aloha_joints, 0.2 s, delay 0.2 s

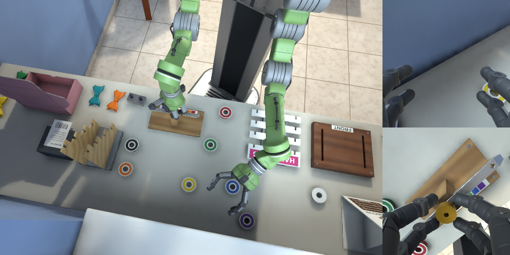R joints -24 -2 64 56 75 -165 -151, 489 -13 142, 0 -1 -100, -33 -94 0, 19, tips 18 -17 147, 18 18 147, -18 17 147, -18 -18 146. L joints 25 -10 48 65 60 -69 61, 663 315 132, 84 -23 -50, -26 -97 0, 87, tips 18 52 147, 18 -52 147, -18 -51 147, -18 51 147. Torso joints 689. Base. Camera 794 267 1013, -30 -20 -93, -56 83 1
[0.437, -0.166, 0.838, 1.141, 1.043, -1.198, 1.073, 0.69, 0.018, 0.052, 0.147, 0.018, -0.052, 0.147, -0.018, -0.051, 0.147, -0.018, 0.051, 0.147, -0.426, -0.029, 1.120, 0.974, 1.310, -2.882, -2.640, 0.15, 0.018, -0.017, 0.147, 0.018, 0.018, 0.147, -0.018, 0.017, 0.147, -0.018, -0.018, 0.146, 0.689, 0.000, 0.000, 0.000]

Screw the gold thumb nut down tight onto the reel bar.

[0.437, -0.151, 0.801, 1.165, 1.043, -1.200, 1.076, 0.69, 0.018, 0.051, 0.146, 0.018, -0.052, 0.147, -0.018, -0.052, 0.147, -0.018, 0.052, 0.147, -0.426, -0.054, 1.161, 0.940, 1.226, -2.792, -2.586, 0.06, 0.018, -0.010, 0.147, 0.018, 0.012, 0.147, -0.018, 0.011, 0.147, -0.018, -0.013, 0.146, 0.692, 0.000, 0.000, 0.000]
